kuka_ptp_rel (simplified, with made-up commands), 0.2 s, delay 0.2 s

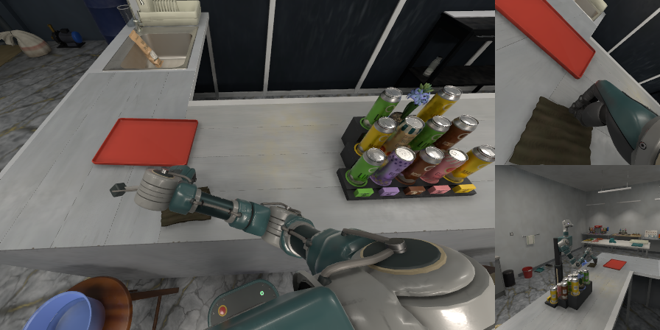R joints 29 3 -54 108 -10 -110 65, 469 72 40, 0 0 -100, 96 -29 0, 0, tips 15 49 121, 24 46 124, 4 43 123, -10 43 56, -22 42 51. Torso joints 780. Base. Head -20 54. Camera 121 -26 591, 55 -20 -81, -34 -94 0

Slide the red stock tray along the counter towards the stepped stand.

PTP_REL {A1 4.34, A2 0.13, A3 2.72, A4 -7.56, A5 4.25, A6 6.56, A7 -4.34}
GRIP(0.2)
SET_thumb({thumb_x -1.4, thumb_y -7.1, thumb_z 3.6})
SET_index({index_x 1.4, index_y 5.2, index_z 1.7})
SET_middle({middle_x 0.6, middle_y 5.3, middle_z 1.9})
SET_ring({ring_x 0.1, ring_y -0.1, ring_z 1.2})
